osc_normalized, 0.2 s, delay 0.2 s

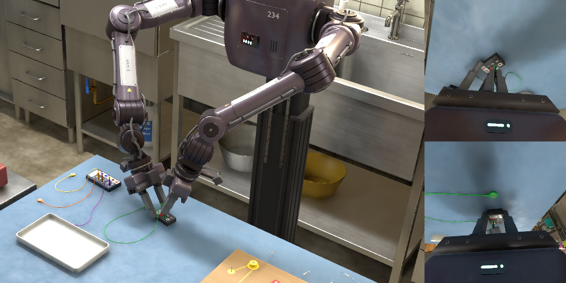R 581 -44 867, 12 57 -82, -98 22 1, 34. L 593 -15 894, 21 -33 -92, 84 54 0, 4. Camera 1887 853 2029, -75 -43 -51, -52 85 6

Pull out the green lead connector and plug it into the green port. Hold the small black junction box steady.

[0.000, 0.000, 0.000, 0.000, 0.000, 0.000, 1.00, -0.003, 0.002, -0.040, 0.000, 0.000, 0.000, 0.99]
